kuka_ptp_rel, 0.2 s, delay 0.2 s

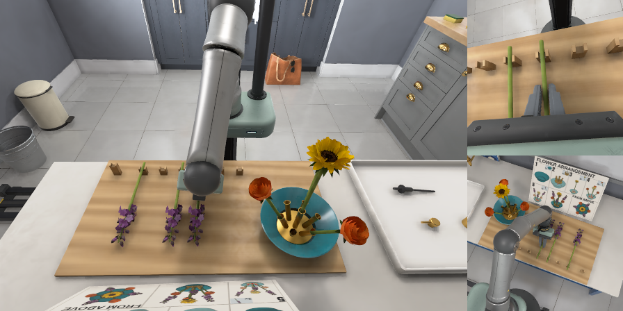R joints -7 38 -14 100 -3 74 -3, 456 -63 34, -52 -14 -84, -1 99 -16, 12. Torso joints 430. Camera 868 17 593, -69 3 -72, 1 100 3

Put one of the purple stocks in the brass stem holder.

PTP_REL {A1 -0.52, A2 -1.31, A3 -0.25, A4 -0.04, A5 -0.41, A6 1.13, A7 0.49}
GRIP(0.3)
